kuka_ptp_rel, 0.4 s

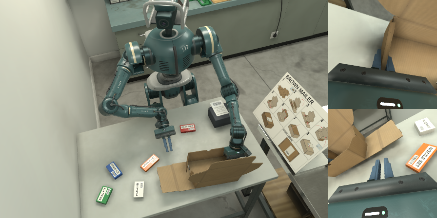R joints 76 37 -122 119 -6 -82 -52, 482 -150 75, 89 -3 -45, -12 -98 -16, 11. L joints 48 10 -30 57 29 -71 -162, 661 151 32, 41 -16 -90, -4 -99 16, 9. Torso joints 437. Base. Camera 1217 -277 1284, -64 11 -76, 25 96 -8

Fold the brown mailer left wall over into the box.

R: PTP_REL {A1 -0.18, A2 0.06, A3 -0.11, A4 0.18, A5 -0.05, A6 -1.05, A7 -0.19}
L: GRIP(0.0)
